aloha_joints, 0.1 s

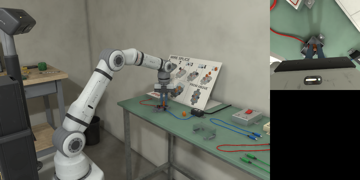R joints -5 34 76 0 70 141, 673 52 38, 0 0 -100, 69 -72 0, 14. Torso joints 288. Base. Camera -229 -873 534, 57 76 -31, 80 -61 -3
[-0.083, 0.587, 1.326, 0.002, 1.227, 2.460, 0.13, 0.288, 0.000, 0.000, 0.000]

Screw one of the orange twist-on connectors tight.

[-0.083, 0.588, 1.325, 0.002, 1.227, 2.473, 0.08, 0.288, 0.000, 0.000, 0.000]
